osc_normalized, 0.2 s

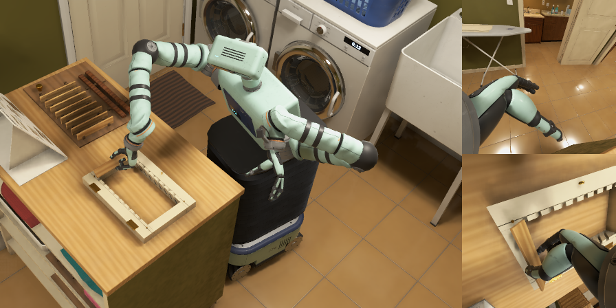R 635 -50 53, 60 -55 -58, -14 64 -75, 17, tips 13 18 104, 13 58 106, 5 37 55. L 370 398 255, 72 2 -69, 26 -93 25, 81, tips 13 10 103, 18 -89 104, 3 -89 105. Base. Camera 1101 1128 1505, -43 -52 -74, -83 55 10

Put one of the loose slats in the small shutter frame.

[-0.009, 0.025, -0.029, 0.007, 0.001, 0.001, 0.95, 0.000, 0.000, 0.000, 0.000, 0.000, 0.000, 0.000, 0.000, 0.000, 0.000, 0.000, 0.000, 0.000, 0.000, 0.000, -1.00, 0.000, 0.000, 0.000, 0.000, 0.000, 0.000, 0.000, 0.000, 0.000, 0.000, 0.000, 0.000]
